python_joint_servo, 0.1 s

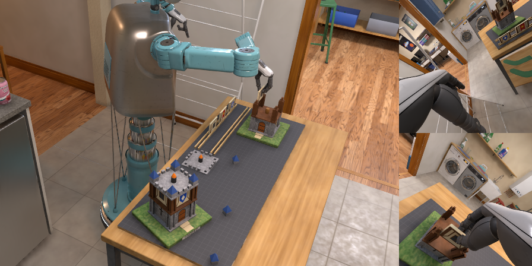R joints 106 44 -102 116 62 -103 119, 486 -249 223, 0 -2 -100, 65 -76 2, 3, tips 14 37 124, 24 55 125, 6 56 125. L joints -26 51 61 141 85 -91 -3, 288 391 234, 0 0 -100, -92 39 0, 64, tips 15 8 124, 15 -100 126, 6 -43 74. Torso joints 336. Base. Camera -339 -1626 1059, 30 76 -57, 94 -32 7
right.servo_j([1.852, 0.762, -1.780, 2.032, 1.083, -1.791, 2.084])
right.gripper.move(0.003)
right.move_thumb(0.014, 0.037, 0.124)
right.move_index(0.024, 0.055, 0.125)
right.move_middle(0.006, 0.056, 0.125)
left.servo_j([-0.460, 0.886, 1.057, 2.457, 1.492, -1.582, -0.061])
left.gripper.move(0.064)
left.move_thumb(0.015, 0.008, 0.124)
left.move_index(0.015, -0.100, 0.126)
left.move_middle(0.006, -0.043, 0.074)
torso.move(0.336)
base.move(0.000, 0.000, 0.000)

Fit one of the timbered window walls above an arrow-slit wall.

right.servo_j([1.840, 0.766, -1.783, 2.036, 1.068, -1.781, 2.092])
right.gripper.move(0.000)
right.move_thumb(0.016, 0.049, 0.121)
right.move_index(0.023, 0.048, 0.123)
right.move_middle(0.006, 0.051, 0.122)
left.move_thumb(0.015, 0.007, 0.124)
left.move_index(0.015, -0.101, 0.126)
